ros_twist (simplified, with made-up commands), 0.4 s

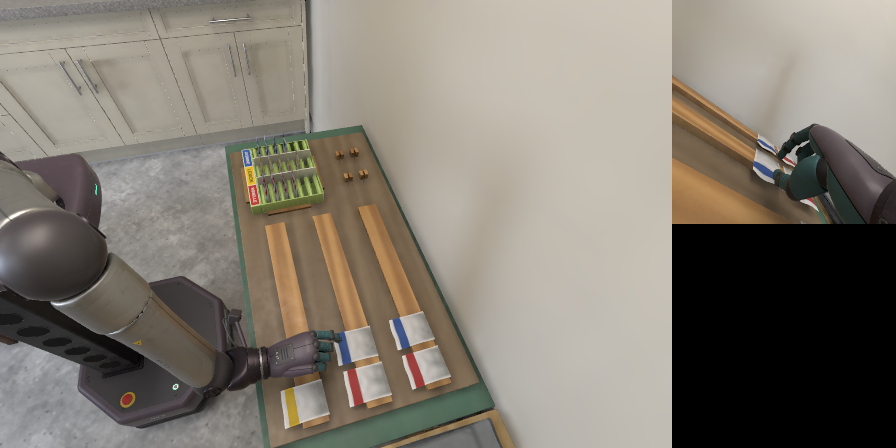R 581 -332 64, 68 -2 -73, 73 -2 68, 5, tips 17 38 123, 21 71 126, 6 45 63, -10 43 55, -21 42 51. Base. Camera 519 -515 808, 18 54 -82, 96 -26 3

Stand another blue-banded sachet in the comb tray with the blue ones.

twist: {linear: {x: 0.002, y: 0.005, z: -0.001}, angular: {x: 0.00, y: 0.00, z: 0.00}}
gripper: {position: 0.004}
thumb: {thumb_x: 0.000, thumb_y: 0.000, thumb_z: 0.000}
index: {index_x: 0.000, index_y: 0.000, index_z: 0.000}
middle: {middle_x: 0.000, middle_y: 0.000, middle_z: 0.000}
ring: {ring_x: 0.000, ring_y: 0.000, ring_z: 0.000}
little: {little_x: 0.000, little_y: 0.000, little_z: 0.000}
cmd_vel: {linear: {x: 0.000, y: 0.000}, angular: {z: 0.000}}
